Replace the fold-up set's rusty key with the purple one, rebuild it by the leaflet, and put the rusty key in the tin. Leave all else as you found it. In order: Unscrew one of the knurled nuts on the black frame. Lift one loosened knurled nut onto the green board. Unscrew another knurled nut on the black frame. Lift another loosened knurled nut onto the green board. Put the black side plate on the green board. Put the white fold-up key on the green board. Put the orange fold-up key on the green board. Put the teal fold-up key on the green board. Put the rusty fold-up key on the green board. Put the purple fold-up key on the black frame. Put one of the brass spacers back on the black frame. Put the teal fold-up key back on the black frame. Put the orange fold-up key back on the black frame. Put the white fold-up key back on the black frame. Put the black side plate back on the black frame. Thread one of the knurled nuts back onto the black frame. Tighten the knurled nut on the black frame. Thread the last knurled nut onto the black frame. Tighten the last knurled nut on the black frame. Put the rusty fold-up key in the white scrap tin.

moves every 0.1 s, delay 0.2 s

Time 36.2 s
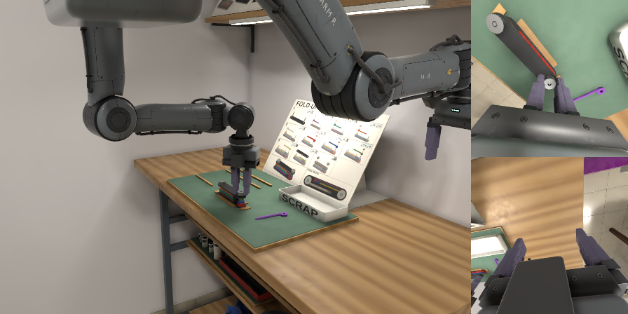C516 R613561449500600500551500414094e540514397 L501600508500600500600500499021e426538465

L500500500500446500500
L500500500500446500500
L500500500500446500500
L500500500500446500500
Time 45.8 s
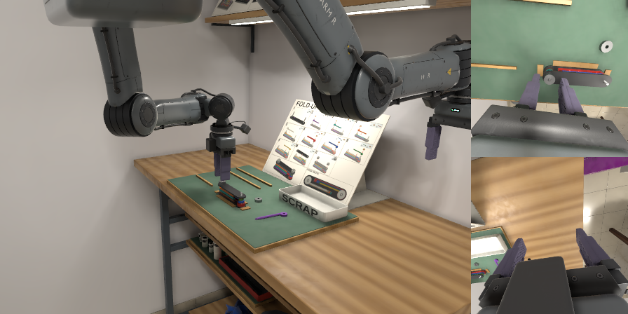C516 R613561449500600500551500414094e540514397 L487597532500600500542500409035e438538470

L500506500
L500511500
L499510500
L499506500
L500503499
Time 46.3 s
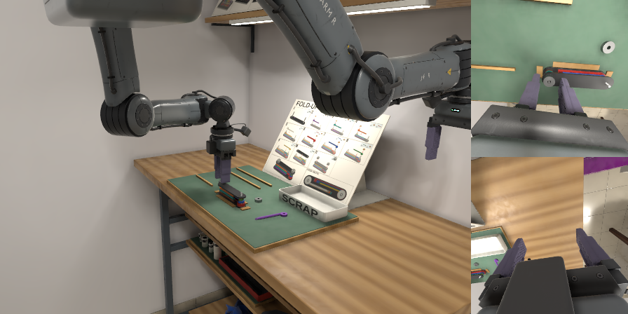C516 R613561449500600500551500414094e540514397 L487600532500600500542500409035e433538473

hold
hold
L500500500500500500465
hold
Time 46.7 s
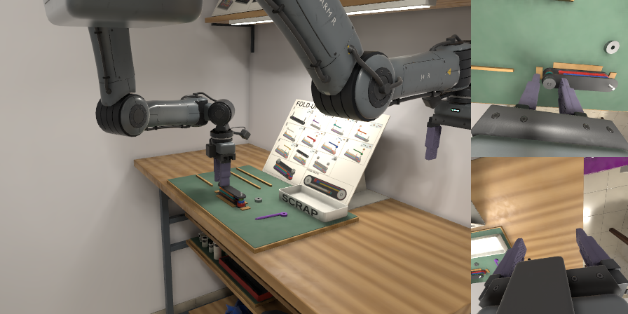C516 R613561449500600500551500414094e540514397 L487601532500600500542500409035e432538474

hold
hold
hold
hold
hold
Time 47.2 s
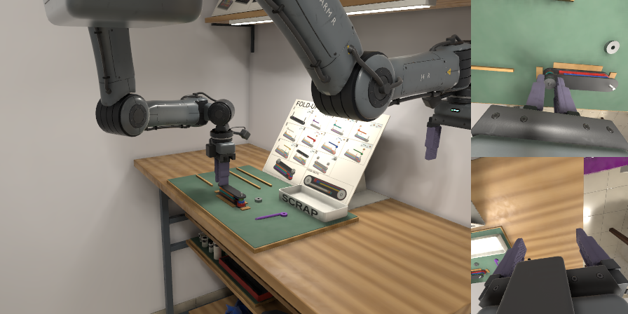C516 R613561449500600500551500414094e540514397 L487601532500600500542500409021e432538474

hold
L501500500500477500500
L501500500500455500500
L501500500500447500500
L500500500500446500500
L500500500500447500500
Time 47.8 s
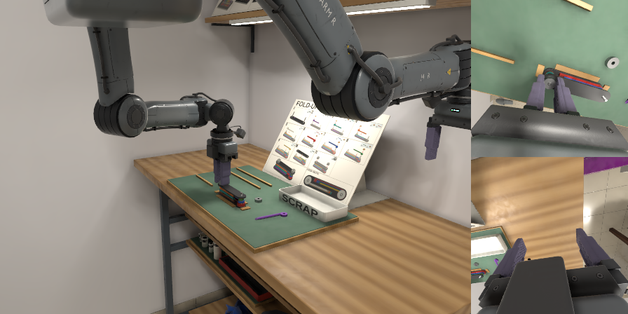C516 R613561449500600500551500414094e540514397 L487601532500600500576500436021e431538471

L500500500500447500500
L500500501500447500500
L500500501500448500500
L499500500500447500500
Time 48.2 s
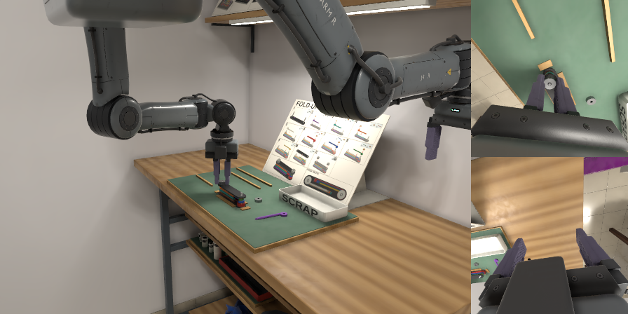C516 R613561449500600500551500414094e540514397 L487601532500600500597500523021e428539467

L499500500500447500500
L499500500500447500500
L499500500500447501500
L499500500500447501500
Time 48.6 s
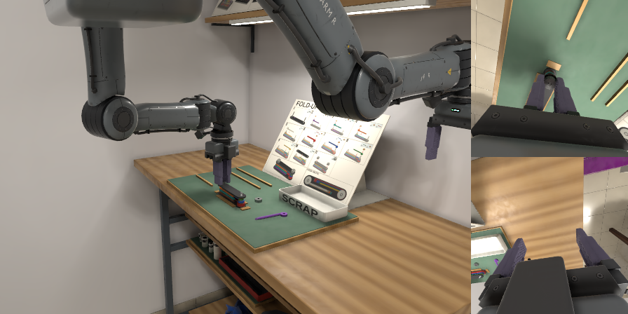C516 R614561449500600500551500414094e540514397 L487601532500600500558500581021e427538465

L499500500500447500500
L499500499500447500500
L499500499500447500500
L500500499499447500500
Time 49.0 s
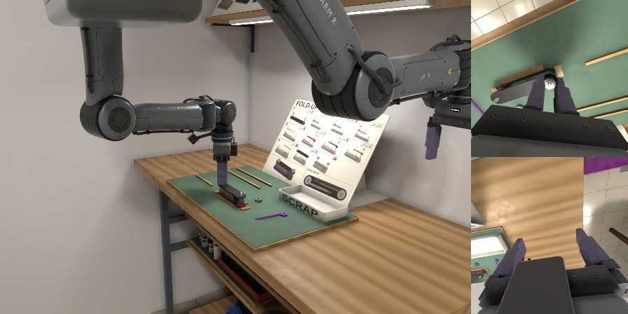C516 R614561449500600500551500414094e540514397 L487601532501600500471500596021e426538465

L500500499499448501500
L500500499500448501500
L500500499500447500500
L500500498500447500500
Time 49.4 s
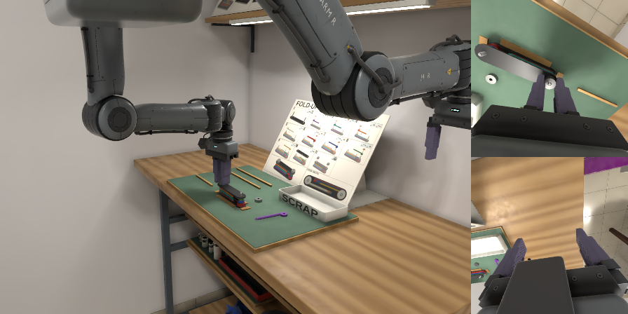C516 R613561449500600500551500414094e540514397 L487601532500600500410500544021e427539467

L500500498499447500500e510500510
L500500498499447500500
L501500498499447500500
L501500499499447500500
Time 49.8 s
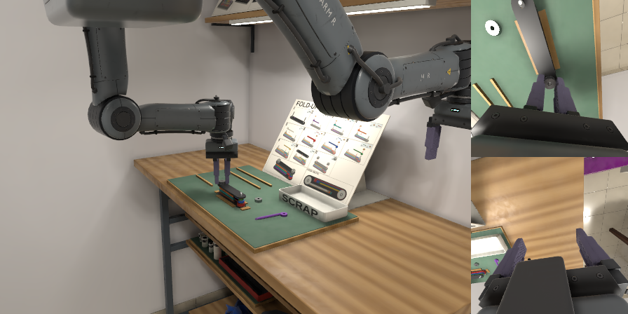C516 R613561449500600500551500414094e540514397 L487601532501600500403501474021e431539470

L501500499500448500500e506499505
L501500499500448501500e501499502
L500500499500447500500e500499501
L501500499500447500500e500500499
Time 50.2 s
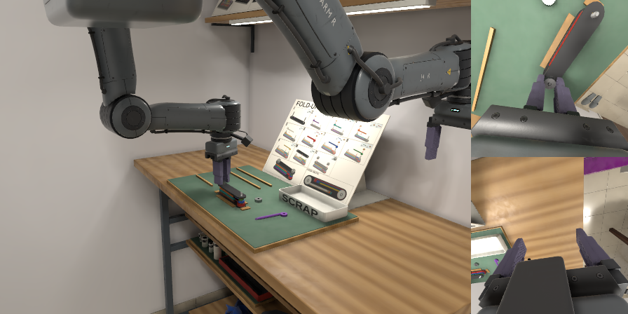C516 R613561449500600500551500414094e540514397 L487601532500600500453500412021e434538472

L501500500500447500500e499501499
L501500500501447500500e501500499
L501500500501447500500e501500500
L501500500501447500500e500500499
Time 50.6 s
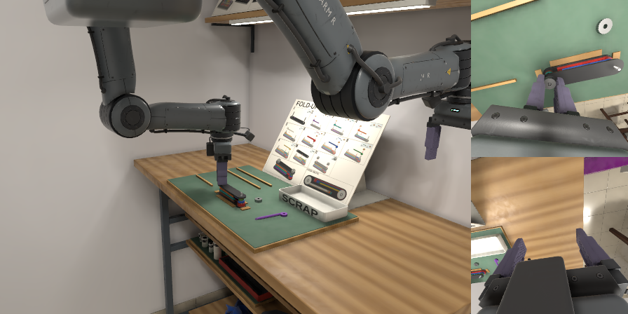C516 R613561449500600500551500414094e540514397 L487601532500600500532500405021e434538472

L501500500500450500514e500500500
L500500500500469500500
L500500501501490500500
hold
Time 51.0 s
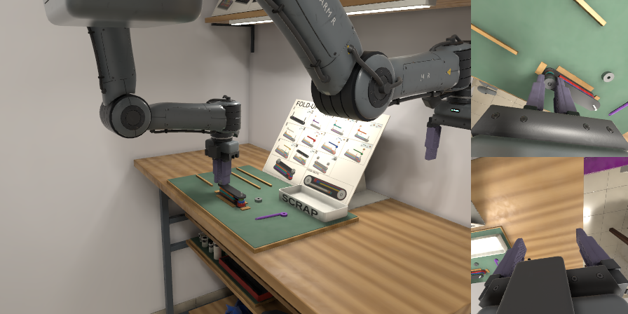C516 R613561449500600500551500414094e540514397 L487601532500600499588500452021e434538472

L500500500500500500500
hold
hold
hold
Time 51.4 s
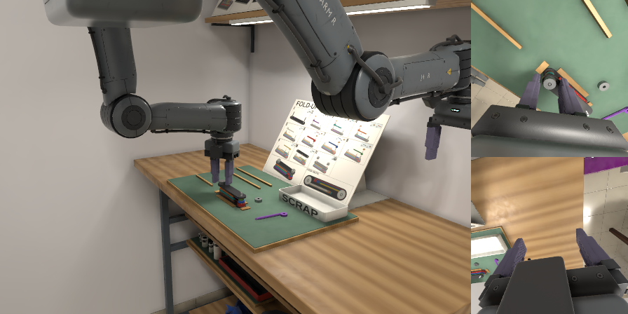C516 R613561449500600500551500414094e540514397 L487601532500600500590500456035e434538472

L500500500500523500500
L500500500500546500500
L499500500500554500500
L500500500500555500500
L500500500500554500500
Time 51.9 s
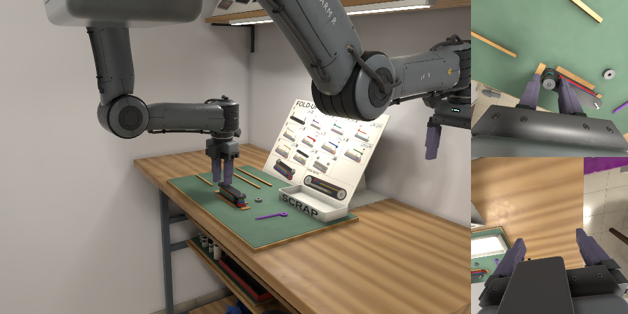C516 R613561449500600500551500414094e540514397 L487601532500600500561500421035e431538471

L500499500500554499500
L500500500500554499500
L500500500500554500500
L500500500500554500500
